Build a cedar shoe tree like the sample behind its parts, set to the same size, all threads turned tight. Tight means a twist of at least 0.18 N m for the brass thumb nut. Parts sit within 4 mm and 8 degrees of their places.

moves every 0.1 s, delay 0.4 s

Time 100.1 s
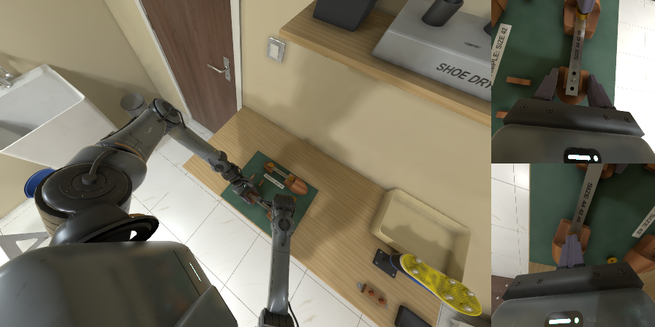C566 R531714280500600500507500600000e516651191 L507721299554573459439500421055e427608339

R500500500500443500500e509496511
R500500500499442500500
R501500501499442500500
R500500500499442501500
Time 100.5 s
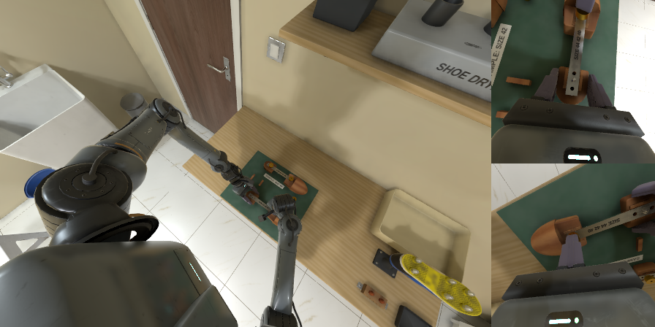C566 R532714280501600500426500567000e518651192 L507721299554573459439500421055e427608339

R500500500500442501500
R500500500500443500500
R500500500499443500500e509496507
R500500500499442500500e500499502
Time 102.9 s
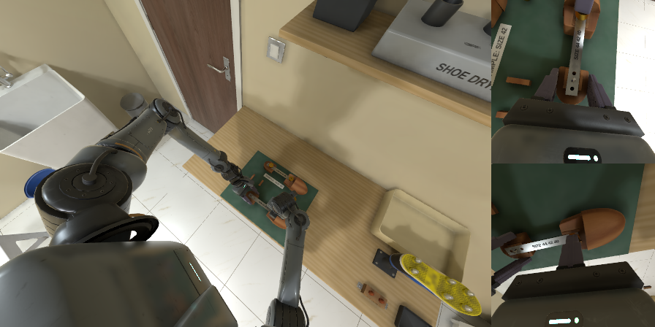C566 R532715281500600500569500428000e523649197 L507722299554573459439500421055e427608339

R499506499500559500500
R498506499500560500500
R498506499500560500500
R498506499500559500500
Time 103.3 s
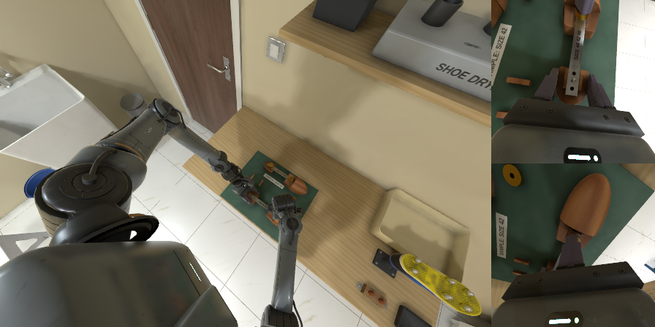C566 R532715281500600500476500403000e518651192 L507722299554573459439500421055e427608339

R498506499500560500500
R498506499500560500500
R498506500500560500500
R499506500500560500500
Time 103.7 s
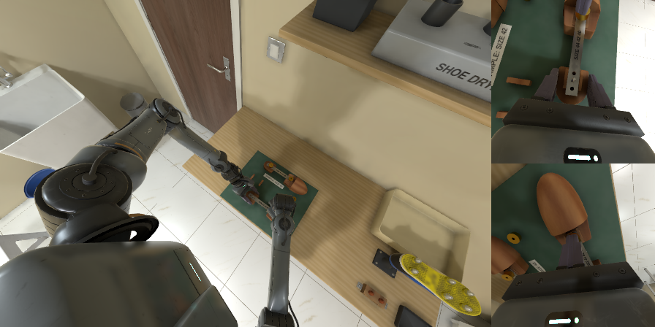C566 R532715280500600500414500449000e516651192 L507722299554573459439500421055e427608339

R499506500500559500500e495499504
R499506500500559500500e496500501
R499506499500560500500e497500500
R499506499500560500500e497500500
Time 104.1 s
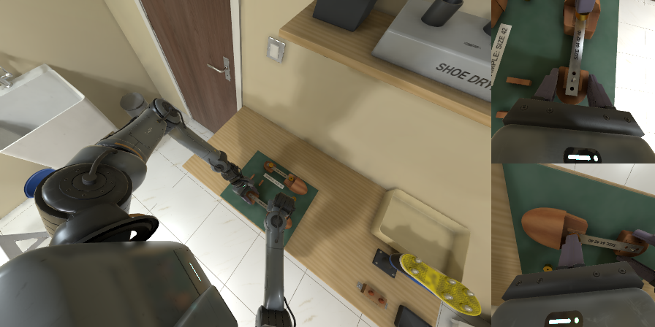C566 R532715280500600500407500536000e515651193 L507722299554573459439500420055e427608339

R500506499500560500500e498501500
R500506500500560500500e498501500
R500506500500559500500e497500500
R500506499500560500500e497500500
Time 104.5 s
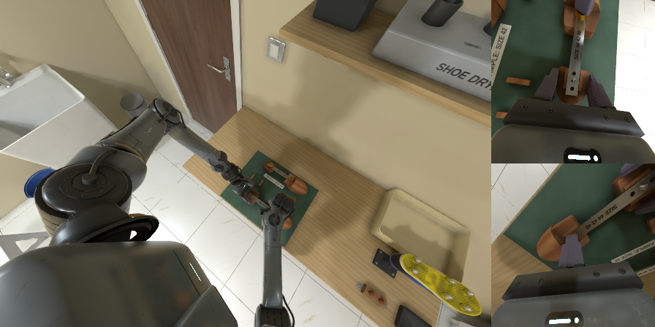C566 R532715280500600500469500595000e514651194 L507722299554573459439500421055e427608339

R500506499500560500500e498500500
R499506498500560500500e498500499
R499506498500556500500e498500499
R499506499500535500500
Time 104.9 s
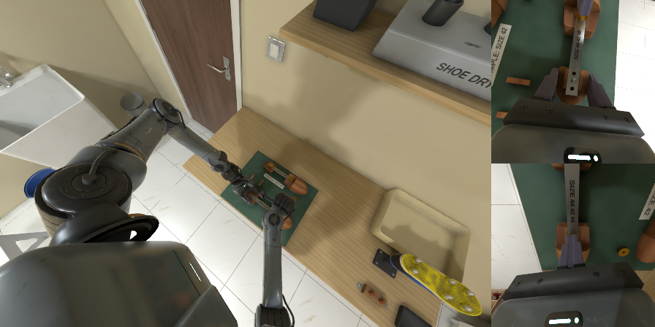C566 R532715281500600500555500584000e514651194 L507721299554573459439500421055e427608339

R499506499500513500500
hold
hold
R499500500500501500530
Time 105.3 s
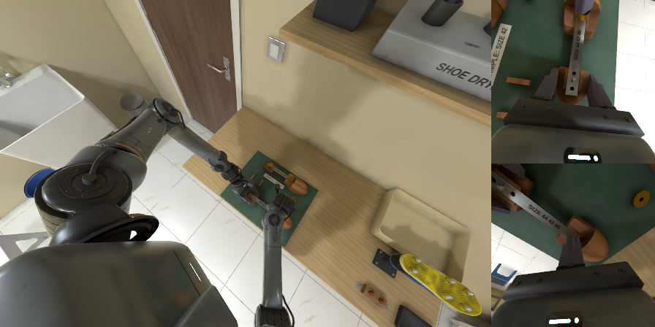C566 R532715280500600500599500517000e514651194 L507721299554573459439500421055e427608339

R499494500500497500500
R499493500500477500500
R500496500500456500500
R500499500500447500500
R500500500500445500500
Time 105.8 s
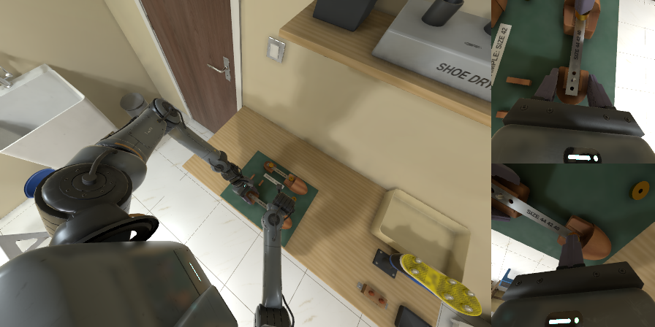C566 R532715280500600500599500512000e514651194 L507721299554573459439500421055e427608339

R500501500500445500500
R500500500500446501500
R500500500500446501500
R500500500500445500500
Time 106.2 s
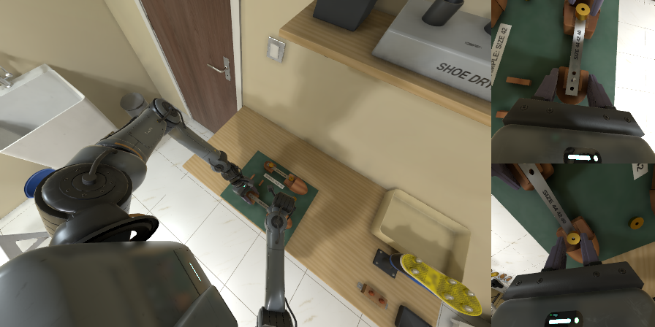C566 R531713280500600500577500563030e516651192 L507721299554573459439500421055e427608339

R500500500500445500500
R501500500500446500500
R500500501500446500500
R500501500500445500500e507497509
